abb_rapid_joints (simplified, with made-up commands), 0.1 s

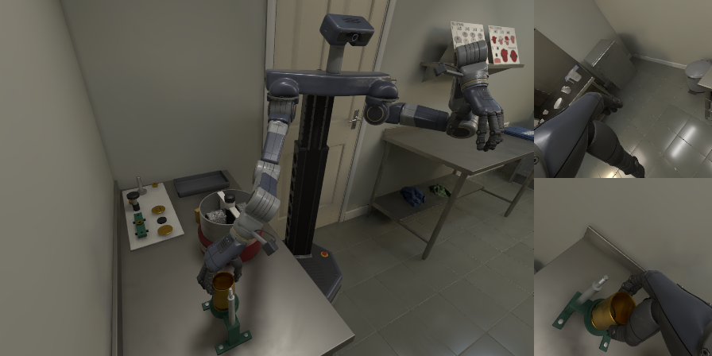R joints 19 59 -13 43 -20 -82 59, 655 -444 168, 0 0 -100, 34 -94 0, 51, tips 14 13 124, 24 80 125, 6 80 125, -10 43 56, -22 42 51. L joints 47 95 -39 94 70 -113 35, 488 252 498, 0 0 -100, -100 0 0, 96, tips 15 12 123, 21 -106 124, 4 -106 125, -13 -107 122, -28 -104 102. Torso joints 648. Base. Camera 1101 -406 734, -86 12 -49, 12 99 4
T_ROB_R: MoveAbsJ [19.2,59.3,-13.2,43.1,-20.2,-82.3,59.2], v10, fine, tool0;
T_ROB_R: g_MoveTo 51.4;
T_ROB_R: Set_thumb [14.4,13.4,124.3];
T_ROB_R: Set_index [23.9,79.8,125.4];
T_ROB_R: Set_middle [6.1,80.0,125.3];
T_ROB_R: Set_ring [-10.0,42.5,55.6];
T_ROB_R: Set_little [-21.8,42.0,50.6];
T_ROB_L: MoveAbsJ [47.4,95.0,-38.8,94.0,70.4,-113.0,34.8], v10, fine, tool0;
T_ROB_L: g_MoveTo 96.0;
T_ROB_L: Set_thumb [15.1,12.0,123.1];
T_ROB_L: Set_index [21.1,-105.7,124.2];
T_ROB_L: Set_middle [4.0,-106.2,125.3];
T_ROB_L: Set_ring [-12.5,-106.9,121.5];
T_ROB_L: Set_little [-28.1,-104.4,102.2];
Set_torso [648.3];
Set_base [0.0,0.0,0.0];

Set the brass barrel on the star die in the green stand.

T_ROB_R: MoveAbsJ [19.1,58.8,-13.2,42.8,-20.3,-81.7,59.6], v30, fine, tool0;
T_ROB_R: g_MoveTo 36.2;
T_ROB_R: Set_thumb [16.4,41.5,118.3];
T_ROB_R: Set_index [22.0,65.7,123.4];
T_ROB_R: Set_middle [5.9,66.0,121.4];
T_ROB_R: Set_ring [-10.0,42.3,55.9];
T_ROB_R: Set_little [-21.3,41.8,50.9];
T_ROB_L: MoveAbsJ [47.5,94.9,-38.7,94.1,70.4,-113.0,34.8], v10, fine, tool0;
